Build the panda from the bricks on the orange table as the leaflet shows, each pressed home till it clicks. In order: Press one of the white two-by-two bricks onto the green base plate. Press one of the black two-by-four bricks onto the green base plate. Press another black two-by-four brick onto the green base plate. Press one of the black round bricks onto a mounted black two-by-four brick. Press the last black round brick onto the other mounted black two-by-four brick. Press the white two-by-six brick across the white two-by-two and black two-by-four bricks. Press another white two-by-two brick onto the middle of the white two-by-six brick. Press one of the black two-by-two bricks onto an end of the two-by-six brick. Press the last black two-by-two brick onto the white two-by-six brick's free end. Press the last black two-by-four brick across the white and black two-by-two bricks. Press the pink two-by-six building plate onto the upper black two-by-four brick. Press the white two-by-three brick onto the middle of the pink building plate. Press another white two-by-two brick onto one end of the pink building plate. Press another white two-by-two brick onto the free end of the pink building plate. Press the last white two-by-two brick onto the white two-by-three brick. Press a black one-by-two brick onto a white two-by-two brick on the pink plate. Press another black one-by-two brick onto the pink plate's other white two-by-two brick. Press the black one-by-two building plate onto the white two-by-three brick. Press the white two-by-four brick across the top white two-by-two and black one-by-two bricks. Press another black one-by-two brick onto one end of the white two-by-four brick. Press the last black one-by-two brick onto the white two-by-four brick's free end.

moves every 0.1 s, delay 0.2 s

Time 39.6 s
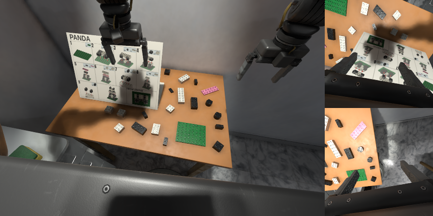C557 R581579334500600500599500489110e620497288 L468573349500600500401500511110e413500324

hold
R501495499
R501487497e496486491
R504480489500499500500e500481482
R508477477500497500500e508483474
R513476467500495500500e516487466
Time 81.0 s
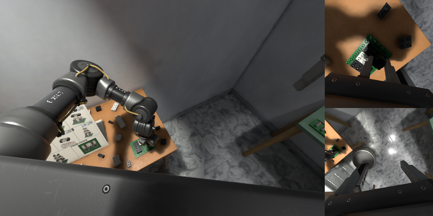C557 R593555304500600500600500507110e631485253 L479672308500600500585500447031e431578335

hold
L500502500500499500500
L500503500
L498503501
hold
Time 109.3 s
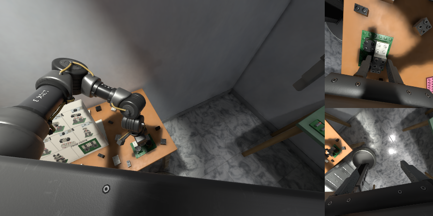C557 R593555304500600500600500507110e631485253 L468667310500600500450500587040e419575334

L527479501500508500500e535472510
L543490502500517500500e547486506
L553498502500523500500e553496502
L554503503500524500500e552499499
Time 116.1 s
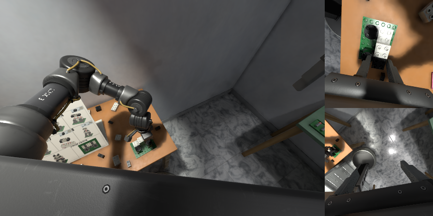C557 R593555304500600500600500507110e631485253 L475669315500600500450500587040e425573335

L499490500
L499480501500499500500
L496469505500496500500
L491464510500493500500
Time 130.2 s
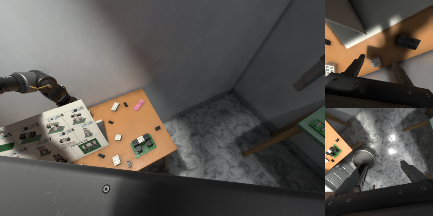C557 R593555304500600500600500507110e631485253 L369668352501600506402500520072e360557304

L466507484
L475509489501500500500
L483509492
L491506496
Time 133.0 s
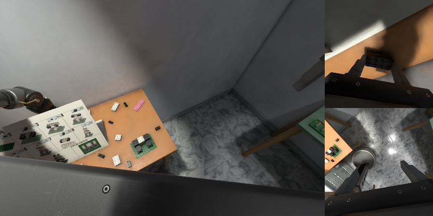C557 R593555304500600500600500507110e631485253 L351678344502600509402500521062e354564294

L544482521498500500500e513491523
L551490526
L554495528498500500500
L554497527498501500500
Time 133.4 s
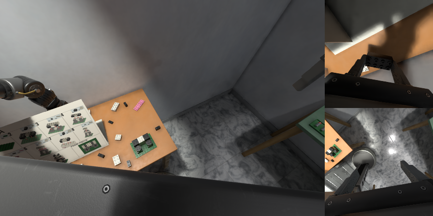C557 R593555304500600500600500507110e631485254 L363668349502600508402500521062e355558298

L554497527
L553497527500502500500e533503534
L553497527500503500500e535501532
L554496526500506500500e537500531
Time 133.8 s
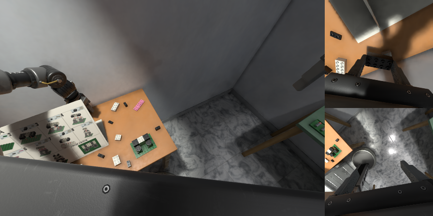C557 R593555304500600500600500507110e631485253 L384666359502600505402500522062e366559310

L555494523500508500500
L556492519501513500500
L557491513501518500500
L557490504501524500500
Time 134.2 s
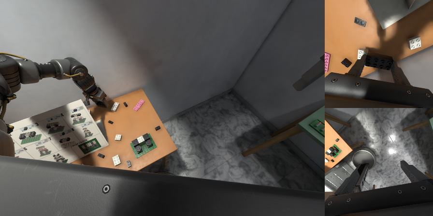C557 R593555304500600500600500507110e631485253 L405665370502600505404500529062e380559322

L555490495501529500500e526491515
L549490486501532499500e519487511
L542492478500534499500
L536493472500535499500
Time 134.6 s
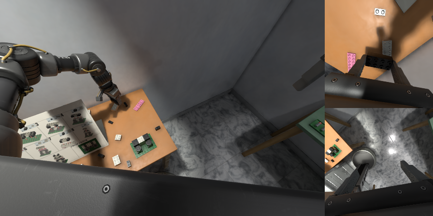C557 R593555304500600500600500507110e631485253 L428661372503600506417499556062e392558329

L531495469500535499500
L528495467500534499500
L525496466500534499500
L524496464499534500500e511491505
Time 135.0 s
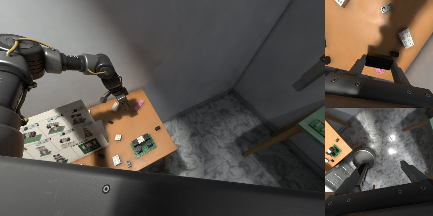C557 R593555304500600500600500507110e631485253 L443659362507600504452500588062e396554332

L523497462499534500500
L522497461500534500500
L521498460500534499500
L519498459500535499500
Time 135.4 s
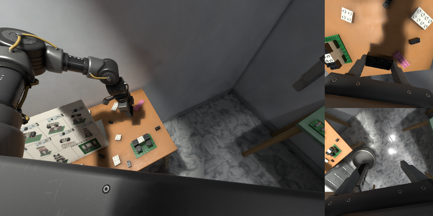C557 R593555304500600500600500507110e631485253 L452657348508600500497500600062e400551333

L518499458499535500500
L518500458499534500500e524500507
L518501458499534500500e527499508
L517503460500532500500
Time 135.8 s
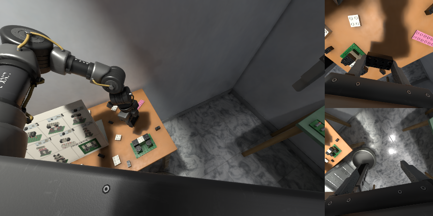C557 R593555304500600500600500507110e631485254 L460657332508600497543499590062e405551335

L514507462500530500500
L511511470500524500500
L507514480499516500500e511523500
L504513490499508500500e502523498
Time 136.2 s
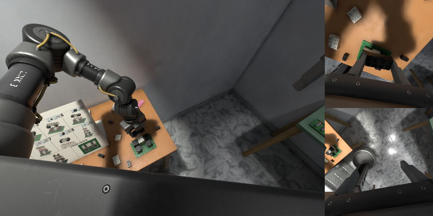C557 R593555304500600500600500507110e631485253 L467658316506600494578500563062e416552338

L501509496e498515498
L500504499e500505499
Le500503499
L500500500501500500500
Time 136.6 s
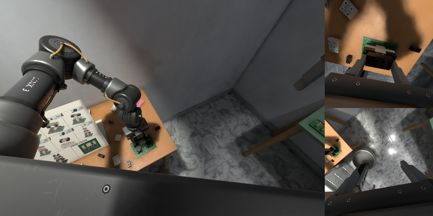C557 R593555304500600500600500507110e631485253 L469662311504600492587500550062e419560338

hold
hold
L500502500
L500503500
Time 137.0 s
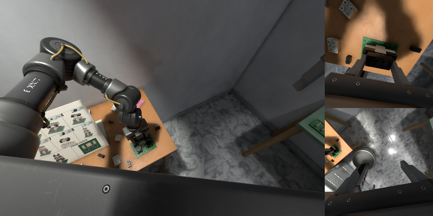C557 R593555304500600500600500507110e631485253 L469663311504600493587500550062e419560338

L501503501
L501501502
L501500500
L500500498
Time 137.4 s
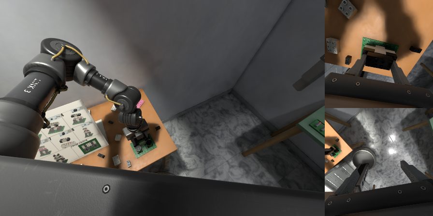C557 R593555304500600500600500507110e631485253 L469663311505600493586500550062e419561338

L499500499
L498502502
L499508502
L500514500
